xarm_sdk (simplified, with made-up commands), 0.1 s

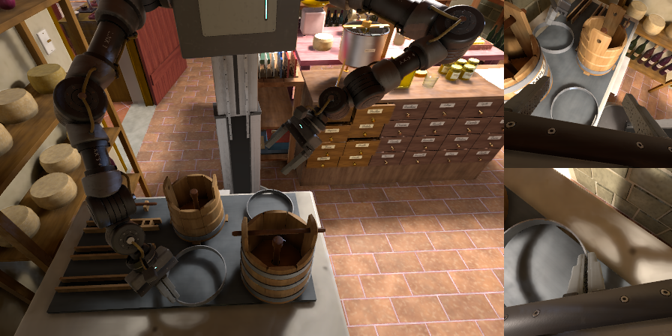R 671 -261 49, 39 36 -85, 68 -73 1, 3. L 410 63 253, 13 -74 -66, -98 -18 0, 110. Base. Camera 973 -92 774, -71 10 -70, 16 99 -1
right.set_servo_cartesian([670.9, -261.4, 48.9, 179.7, -31.8, 43.3])
right.set_gripper_position(20)
left.set_servo_cartesian([410.4, 63.3, 252.8, 179.9, -48.9, -79.5])
left.set_gripper_position(850)
base.move(0.0, 0.0, 0.0)

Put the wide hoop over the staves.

right.set_servo_cartesian([669.5, -262.6, 94.7, 180.1, -31.9, 43.1])
right.set_gripper_position(0)
left.set_servo_cartesian([392.2, 28.9, 247.2, 179.9, -45.1, -73.6])
left.set_gripper_position(788)
